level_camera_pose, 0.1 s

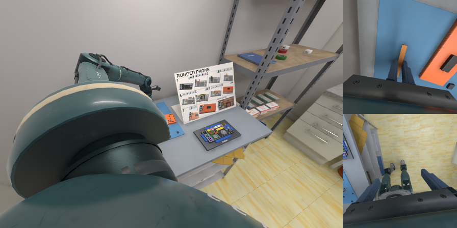R 322 193 -36, 0 100 0, 53 0 -85, 110. L -149 540 623, 0 100 0, 40 0 -91, 12. Base. Head 58 43. Camera 563, 0 68 73, 100 0 0
R581548241500600500553500415110 L463635406500600500540500409012 B500500500 E500500

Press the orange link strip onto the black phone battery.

L463635406500600500540500409000
